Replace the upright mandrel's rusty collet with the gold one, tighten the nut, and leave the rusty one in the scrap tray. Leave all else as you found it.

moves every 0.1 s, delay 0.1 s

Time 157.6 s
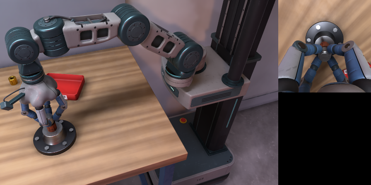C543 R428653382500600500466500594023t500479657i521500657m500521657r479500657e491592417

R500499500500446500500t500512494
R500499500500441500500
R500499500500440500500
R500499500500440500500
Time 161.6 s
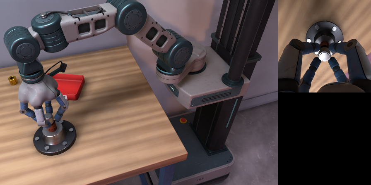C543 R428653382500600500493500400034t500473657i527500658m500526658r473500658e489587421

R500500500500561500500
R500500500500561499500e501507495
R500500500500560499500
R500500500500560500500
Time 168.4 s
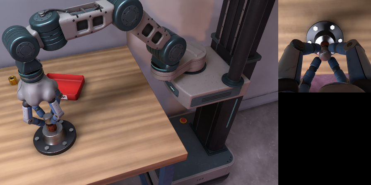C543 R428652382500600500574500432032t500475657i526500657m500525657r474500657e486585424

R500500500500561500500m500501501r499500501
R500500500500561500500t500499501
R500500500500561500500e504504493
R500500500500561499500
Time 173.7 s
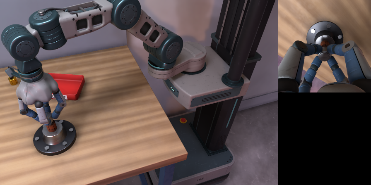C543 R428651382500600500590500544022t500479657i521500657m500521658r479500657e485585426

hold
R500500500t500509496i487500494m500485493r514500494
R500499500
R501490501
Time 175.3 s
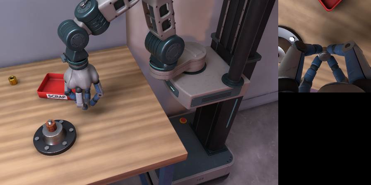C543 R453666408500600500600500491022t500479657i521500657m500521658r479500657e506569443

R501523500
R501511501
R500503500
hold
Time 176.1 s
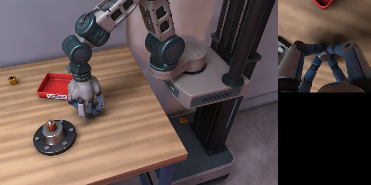C543 R453674408500600500599500487023t500479657i521500657m500521658r479500658e504570442

R499497500t500497500i503500500m500503500r497500500
R499487500t500495500i505500500m500505500r495500500
R499474500t500491500i509500500m500509499r491500499
R499462498t500493500i506500500m500507499r494500500
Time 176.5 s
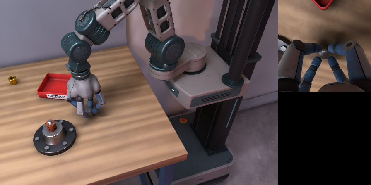C543 R453668408500600500599500486035t500473658i527500657m500527658r473500658e506569443

R495456495t500497500
R488459488i501500500m500501500
R481468480
R474479472500499499500
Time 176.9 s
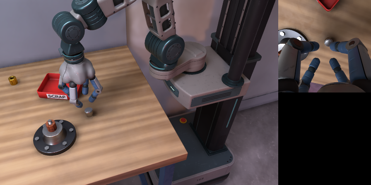C543 R448651403500600500599500486042t500470657i530500657m500531657r470500658e506569443

R468488466
R465493464500499500500
R466496465
R471504470
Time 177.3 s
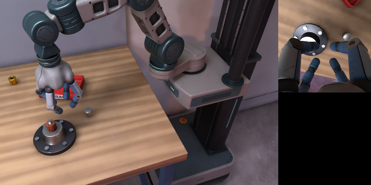C543 R435647389500600501599500487042t500470657i530500657m500531658r470500658e492578432

R477513476
R485523485
R493529493499499501500
R498527498
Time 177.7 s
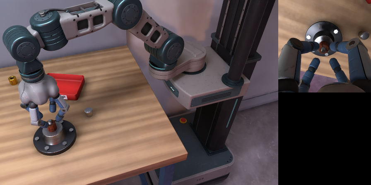C543 R428655382500600500599500487042t500470657i530500657m500531658r470500658e485585426

R500521500
R500512500500500500500
hold
hold
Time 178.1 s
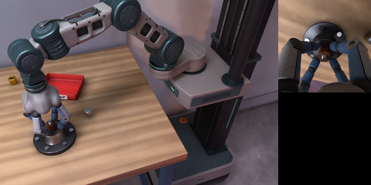C543 R428661382500600500599500488042t500470657i530500657m500531658r470500658e485586425

hold
Rt500505500i496500500m500495500r506500500
hold
Rt500505500i496500500m500495500r506500500
Rt500505500i496500500m500495500r506500500
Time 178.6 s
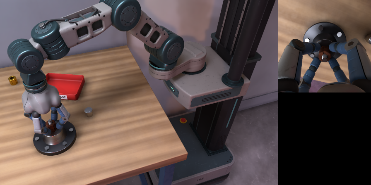C543 R428661382500600500599500488033t500475658i527500657m500526658r475500658e485586425

Rt500505500i496500500m500495500r506500500
Rt500505500i496500500m500495500r506500500
Rt500501500i498500500m500499500r500500499
Rt500504497i494500497m500493496r508500496
Rt500509495i488500494m500487493r514500492
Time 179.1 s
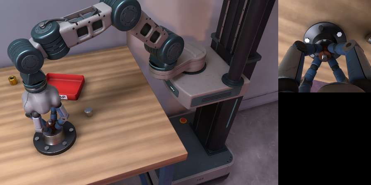C543 R428661382500600500599500488027t500478658i524500658m500523658r478500658e485586425

Rt500510495i486500493m500485493r516500492
R500493500t500508497i490500495m500488495r513500494
R500480500t500507497i490500496m500489495r512500495
R500468501
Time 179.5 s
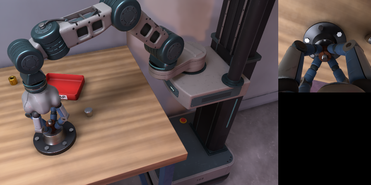C543 R428659382500600500599500488024t500479657i523500657m500522657r479500657e485585426

R500460503
R499463510500501500500t500508496i488500494m500487494r514500493
R498473521500503500500t500510496i486500494m500485493r516500493e504492510
R496487533500508500500i485500493m500484493r517500492e506488516
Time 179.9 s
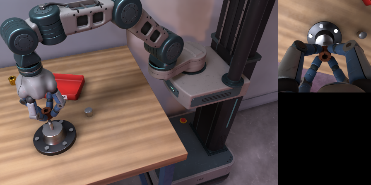C543 R428644385500600500599500487024t500479657i523500657m500522657r480500657e486583429

R495501543500513499500m500484492e507485523
R494509551500516499500t500510495
R494513553500518500500
R494514551501518500500
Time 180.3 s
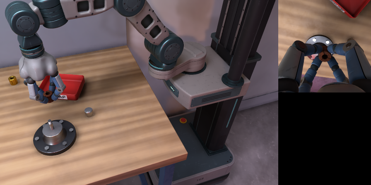C543 R425645403500600500595500468024t500479657i522500657m500522657r480500657e489577439

R494514551501517500500
R493514551500517500500
R494515550500518500500
R495517545500518500500
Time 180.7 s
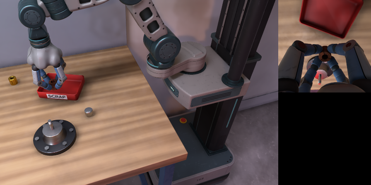C543 R422651425500600500583500444024t500479657i522500657m500522657r480500657e490574449

R496518539501518500500
R496516531501516500500
R497513523500513500500
R498509514500508500500
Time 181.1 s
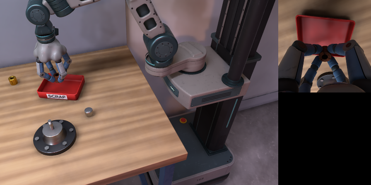C543 R420659440500600500567500426024t500479657i522500657m500522657r480500657e488574454

hold
R500500501
hold
hold
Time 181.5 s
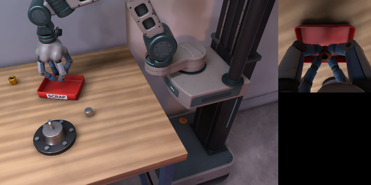C543 R420661443500600500563500423024t500479657i522500657m500522657r480500657e488574454

R501508501
R501517501
R501522501
R501522500500499500500
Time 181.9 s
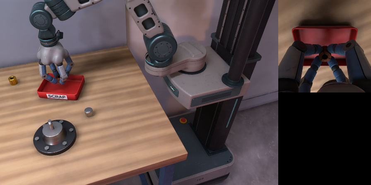C543 R420667443500600500563500423024t500479657i522500657m500522657r480500657e486575454

R501519500
R500514500
R500507500
hold
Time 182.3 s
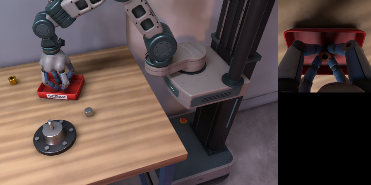C543 R420673443500600500564500423023t500479657i522500657m500522657r480500657e484576454

hold
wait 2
R500501500500499500500t500505498i492500496m500492496r509500496
R500500500500498500500t500501500i501500500m500501500r501500500
Rt500498500i502500500m500502500r498500500
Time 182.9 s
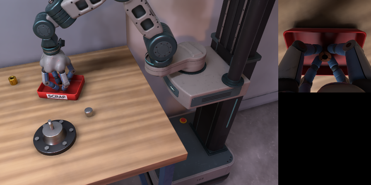C543 R420673443500600500565500424025t500479657i523500657m500523657r479500658e484576454

R500497500t500496500i504500500m500504500r496500500
R500485500t500492500i507500500m500507500r491500500
R499472501t500493500r491500499
R492466502500499502500i503500500m500504500r494500499
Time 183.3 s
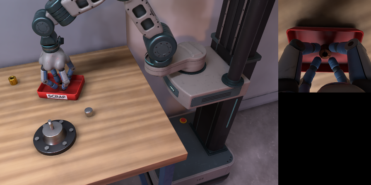C543 R420667443500600500565500424039t500471657i530500657m500529657r472500658e486575454

R482468504500497503500r498500500
R468479506500495504500
R454490509499494505500e473516504
R446498511499494506500
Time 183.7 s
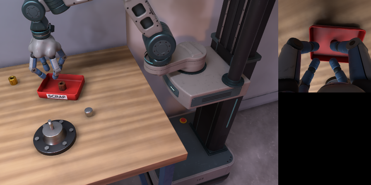C543 R408657446494600499570504428042t500470657i530500657m500530657r469500657e481577456

R444502511500494506500
R444503511500494507500
R445504511500494507500
R450505510500494507500
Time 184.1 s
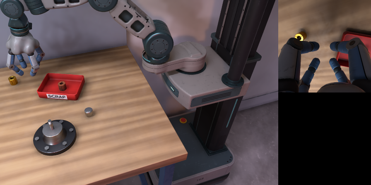C543 R384657450486599498575509435042t500470657i530500657m500530657r469500658e465590460

R456508508500494507500
R466509506499495506500
R476509504499497504500
R486505503
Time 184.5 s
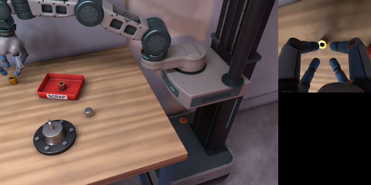C543 R369661453480598497579514440042t500470657i530500657m500530657r469500658e454605464

hold
R499500500500500501500
hold
hold
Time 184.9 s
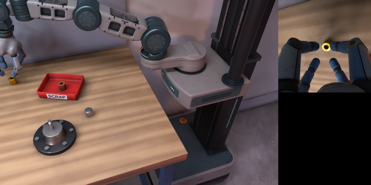C543 R368661453479598497579515440042t500470657i530500657m500530657r469500658e453607464

hold
hold
R499508500
R498517500
R498522501
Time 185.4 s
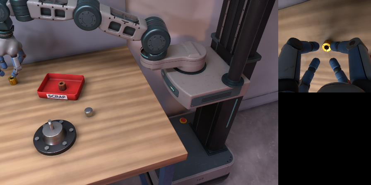C543 R368664453479598497579515440042t500470657i530500657m500531657r469500658e453607464

R499522501
R499519501
R500515500
R500508500
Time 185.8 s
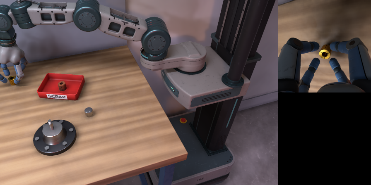C543 R367672453479598497579515440042t500470657i530500657m500531657r469500658e453608463

hold
hold
Rt500504500i496500500m500496500r505500500
hold
Rt500504500m500496500r505500500
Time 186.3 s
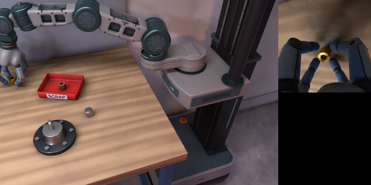C543 R367674453479598497579515440038t500472657i529500657m500529657r472500658e453607463

Rt500504500i496500500m500496500r505500500
Rt500504500m500496500r505500500
Rt500504501i496500501m500496501r505500500
R500500500t500504500i496500500m500496500r500500499
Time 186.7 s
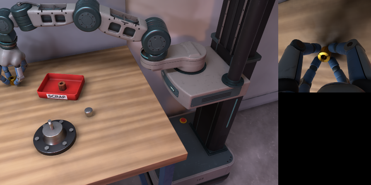C543 R367674453479598497579515440028t500477657i524500657m500524657r477500658e453607463

Rt500502500i496500500m500501500
Rt500503498i496500498m500495497r506500497
Rt500507497i490500496m500488495r514500495
R500498500t500509496i488500494m500485494r516500494
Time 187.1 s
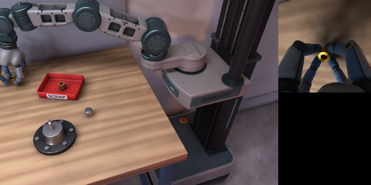C543 R367674453479598497579515440026t500479657i522500657m500523657r478500657e453607463

R500487499
R501473498i488500494r513500494
R507461493i487500493m500485493r514500493
R513457486t500509496i486500493r516500493
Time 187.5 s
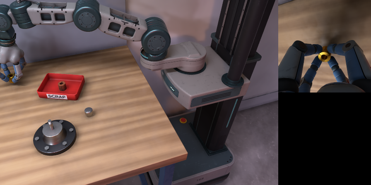C543 R368666452479598497579515440024t500479657i522500657m500522657r479500657e454605463

R521465475t500510495i484500492m500483491r517500492
R527477467t500511495i483500492m500481491r518500491
R532486462
R534490461
